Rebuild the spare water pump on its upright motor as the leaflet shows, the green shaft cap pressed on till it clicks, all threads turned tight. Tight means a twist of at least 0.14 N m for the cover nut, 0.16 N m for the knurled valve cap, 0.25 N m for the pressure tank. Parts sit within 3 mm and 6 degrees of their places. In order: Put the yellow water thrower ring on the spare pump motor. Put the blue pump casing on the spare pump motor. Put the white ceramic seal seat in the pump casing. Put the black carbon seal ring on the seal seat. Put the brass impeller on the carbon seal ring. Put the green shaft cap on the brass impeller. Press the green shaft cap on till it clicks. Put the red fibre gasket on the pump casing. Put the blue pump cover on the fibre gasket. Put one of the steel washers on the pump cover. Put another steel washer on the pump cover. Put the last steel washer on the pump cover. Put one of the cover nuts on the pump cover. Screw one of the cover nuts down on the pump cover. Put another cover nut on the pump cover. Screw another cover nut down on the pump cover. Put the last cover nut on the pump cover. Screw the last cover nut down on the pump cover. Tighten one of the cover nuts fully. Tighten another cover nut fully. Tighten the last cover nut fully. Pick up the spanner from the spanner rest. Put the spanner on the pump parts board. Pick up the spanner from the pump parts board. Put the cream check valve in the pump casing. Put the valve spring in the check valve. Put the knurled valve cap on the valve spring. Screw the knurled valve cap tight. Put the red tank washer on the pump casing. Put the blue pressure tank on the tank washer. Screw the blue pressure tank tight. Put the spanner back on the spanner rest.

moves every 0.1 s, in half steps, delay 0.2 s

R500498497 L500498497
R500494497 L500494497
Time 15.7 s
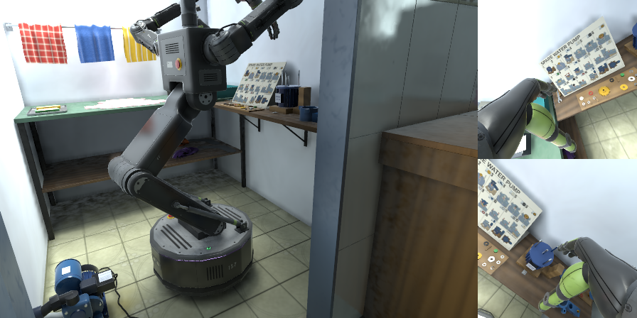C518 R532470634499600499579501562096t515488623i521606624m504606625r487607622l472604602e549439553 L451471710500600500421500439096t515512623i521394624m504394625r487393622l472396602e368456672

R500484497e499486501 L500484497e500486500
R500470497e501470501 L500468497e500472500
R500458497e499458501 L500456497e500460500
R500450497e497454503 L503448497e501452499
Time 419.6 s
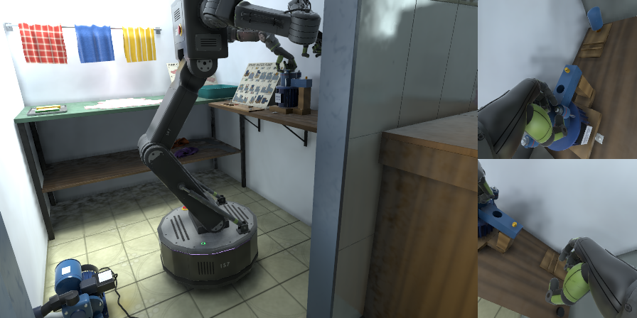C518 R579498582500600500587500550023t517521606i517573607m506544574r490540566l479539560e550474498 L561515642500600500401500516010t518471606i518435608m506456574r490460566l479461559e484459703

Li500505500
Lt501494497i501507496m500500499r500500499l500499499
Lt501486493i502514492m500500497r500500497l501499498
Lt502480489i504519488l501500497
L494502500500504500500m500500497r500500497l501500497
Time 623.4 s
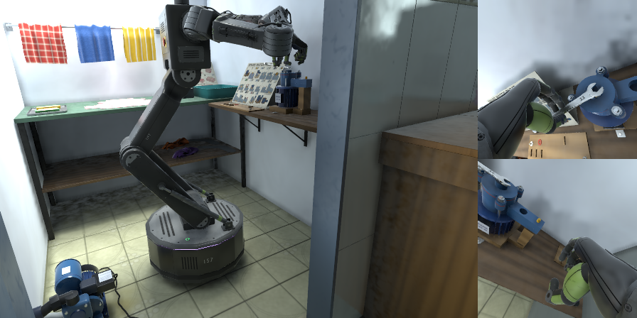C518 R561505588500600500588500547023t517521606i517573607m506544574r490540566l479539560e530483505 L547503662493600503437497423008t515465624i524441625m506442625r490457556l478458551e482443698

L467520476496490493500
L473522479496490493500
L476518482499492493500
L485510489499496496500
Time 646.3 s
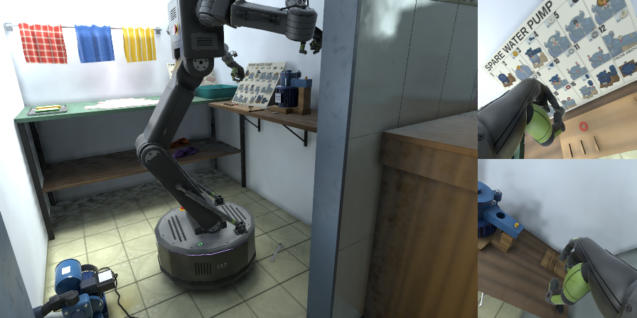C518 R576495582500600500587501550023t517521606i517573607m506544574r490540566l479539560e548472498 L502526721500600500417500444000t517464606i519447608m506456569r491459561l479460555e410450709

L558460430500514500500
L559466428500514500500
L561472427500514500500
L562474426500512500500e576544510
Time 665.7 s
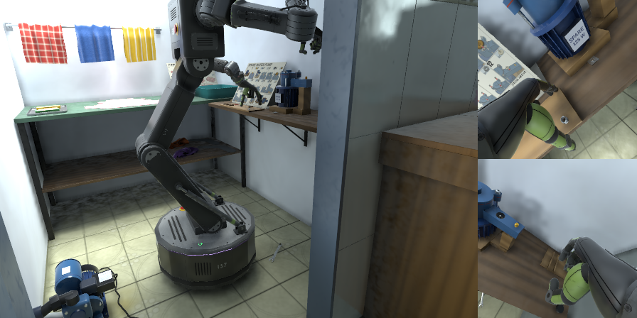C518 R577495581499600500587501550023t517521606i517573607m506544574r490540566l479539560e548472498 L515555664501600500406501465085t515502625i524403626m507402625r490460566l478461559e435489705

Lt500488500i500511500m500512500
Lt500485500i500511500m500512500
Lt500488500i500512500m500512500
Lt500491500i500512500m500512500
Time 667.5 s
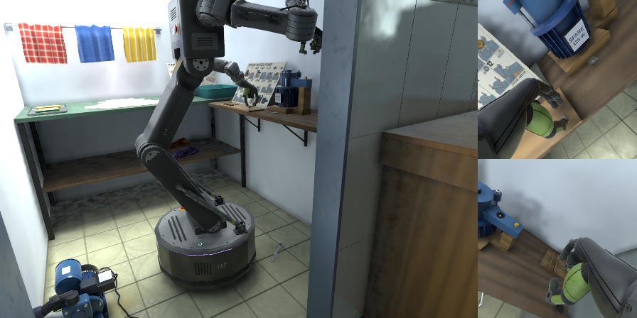C518 R577495581499600500587501550023t517521606i517573607m506544574r490540566l479539560e548472498 L513557665500600500406500465027t515474624i524432625m506432626r490460566l479461560e433488706

L497514500
hold
hold
hold
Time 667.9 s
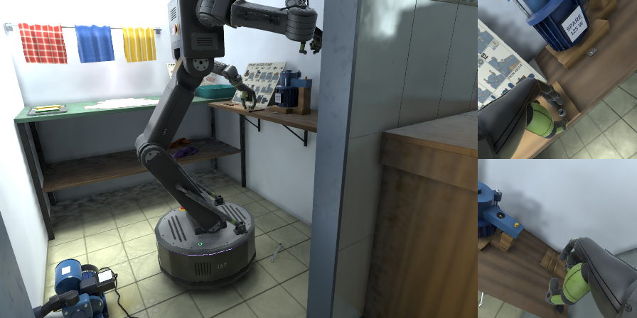C518 R577495581500600500587501550023t517521606i517573607m506544574r490540566l479539560e548472498 L512560666500600500406500466027t515474624i524432625m506432626r490460566l479461560e432489705

L499498499
L500500500
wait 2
L499498499
hold
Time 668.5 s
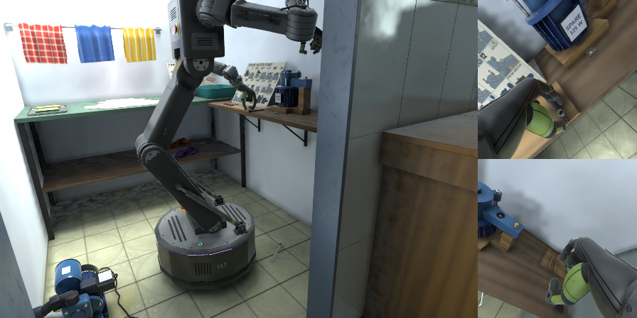C518 R577495581500600500587501550023t517521606i517573607m506544574r490540566l479539560e548472498 L513560666500600500406500466027t515474624i524432625m506432626r490460566l479461560e432489705

hold
L499500499
hold
L497500500
Lm500499500
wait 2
L496498498
L496496498t500495500i500505500m500505500
hold
Lt500495500i500505500m500506500
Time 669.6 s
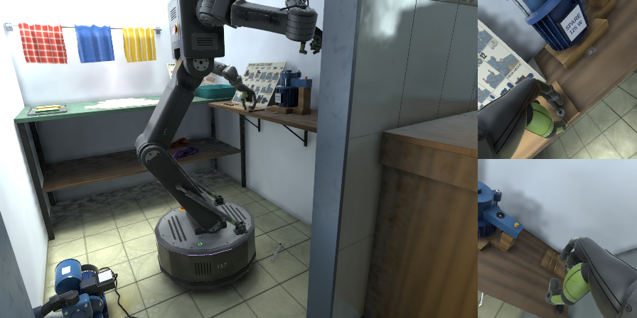C518 R577495581499600500587501550023t517521606i517573607m506544574r490540566l479539560e548472498 L512560666500600500406500466026t515474624i524433625m506432626r490460566l479461560e432489705

Lt500496500i500505500m500506500
Lt500496500i500505500m500506500
Lt500496500i500505500m500506500
Lt500496500i500505500m500506500
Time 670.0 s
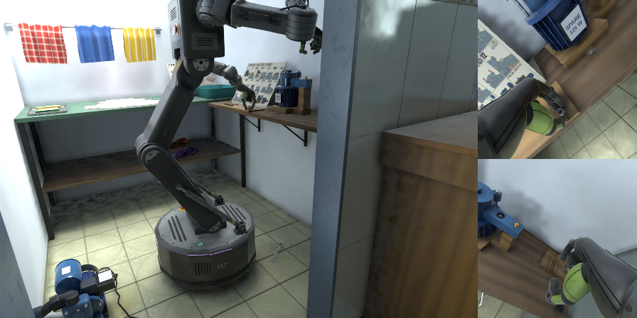C518 R577495581499600500587501550023t517521606i517573607m506544574r490540566l479539560e548472498 L512560666500600500406500466013t515468624i524439625m506440626r490460566l479461560e432489705

Lt500495500i500505500m500506500
Lt500498499i500501499m500502499
L499498499t500495498i499501499r500500498l500500499
Lr500500497l500500498
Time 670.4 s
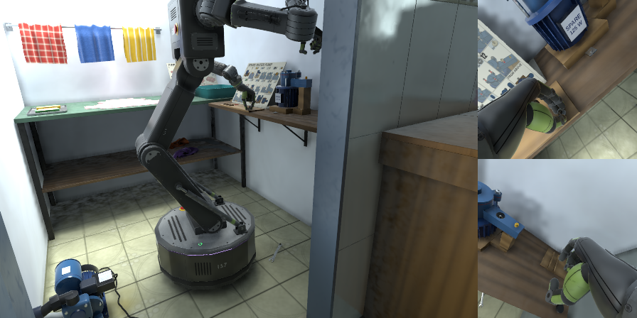C518 R577495581500600500587501550023t517521606i517573607m506544574r490540566l479539560e548472498 L512560666500600500406500466007t515466625i524443626m507445626r490460566l479461560e432489705

Ll500500497
Lt501497500m500502499r500500498
hold
Lt501497499r500499498l500499499
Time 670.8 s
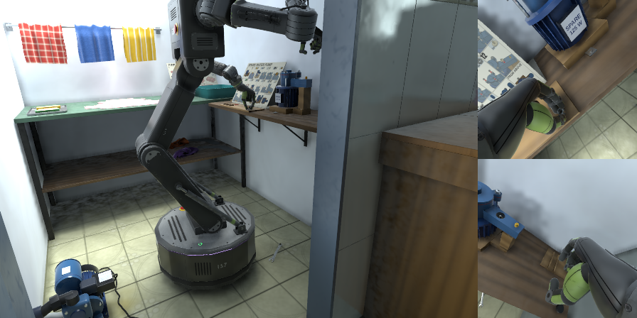C518 R577495581499600500587501550023t517521606i517573607m506544574r490540566l479539560e548472498 L512560666500600500406500466008t515465624i523442625m507444626r490460563l479461557e432489705

hold
L499492499
L499486499
L499480499
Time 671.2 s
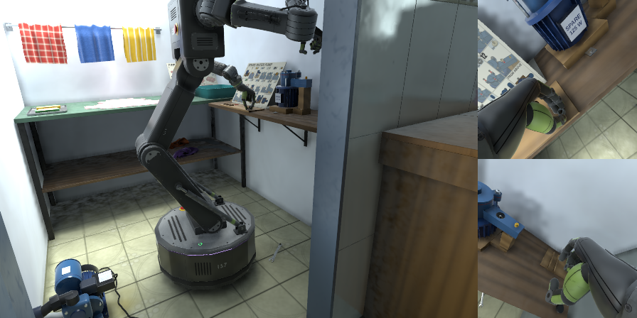C518 R577495581499600500587501550023t517521606i517573607m506544574r490540566l479539560e548472498 L512560665500600500406500466008t515466624i523442625m507444626r490459562l478460556e432489705

L497480500
L497486500
hold
hold
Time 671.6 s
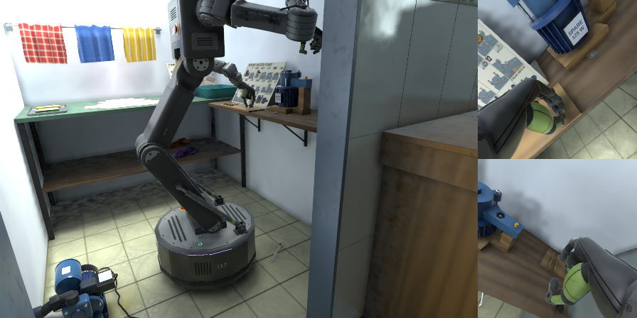C518 R577495581500600500587501550023t517521606i517573607m506544574r490540566l479539560e548472498 L512556665500600500406500466008t515466624i523442625m507444626r490459562l478460556e432488706

hold
L500478500
L504454502
L517434507
L528426513500502500500e517466517
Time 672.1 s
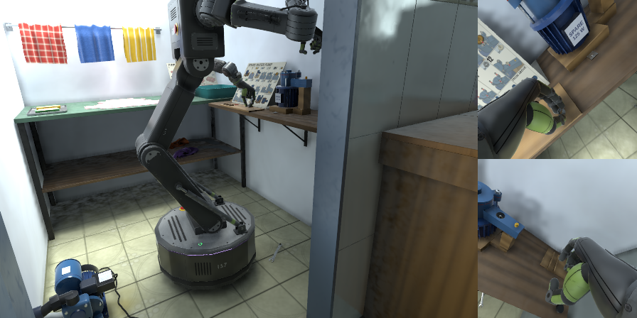C518 R577495581499600500587501550023t517521606i517573607m506544574r490540566l479539560e548472498 L512553666500600500406500466008t515466624i523442625m507444626r490459562l478460556e432486707

L537418520500504500500
L541414522499506501500
L546412518499506501500
L550412514500506500500
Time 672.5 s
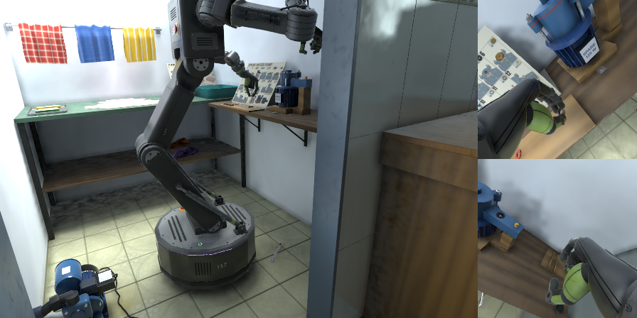C518 R577495581500600500587501550023t517521606i517573607m506544574r490540566l479539560e548472498 L519538669500600500405500467008t515466624i523442625m507444626r490459562l478460556e436479710

L556414503500506500500
L560418492500506500500
L564424478500506500500
L566430468500506500500
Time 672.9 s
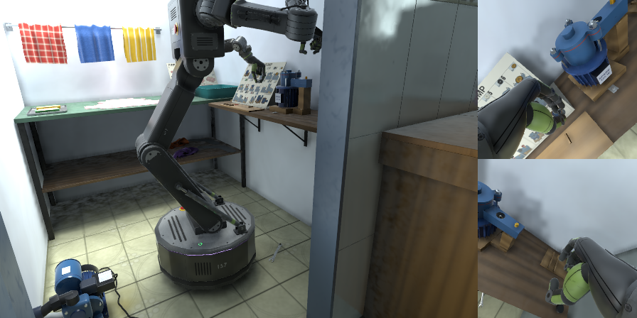C518 R577495581500600500587501550023t517521606i517573607m506544574r490540566l479539560e548472498 L532517671500600500404500472008t515466624i523442625m507444626r490459562l478460556e446476710

L566436460500506500500
L566442454501506499500t499497499e592490474
L568448450500506497500e591484470
L568456447499506499500
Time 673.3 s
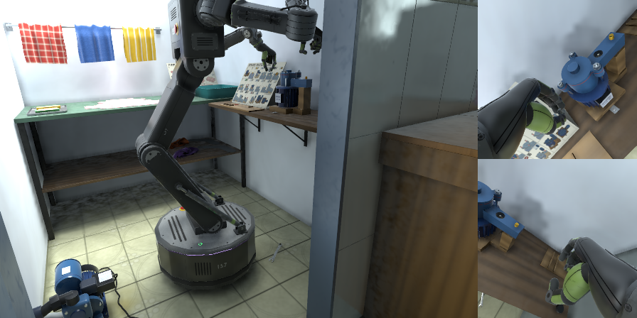C518 R577495581500600500587501550023t517521606i517573607m506544574r490540566l479539560e548472498 L545505665499600500403499476008t515466624i523442625m507444626r490459562l478460556e466475706

L565472447500506500500
L561486445
L557500444
L557508444
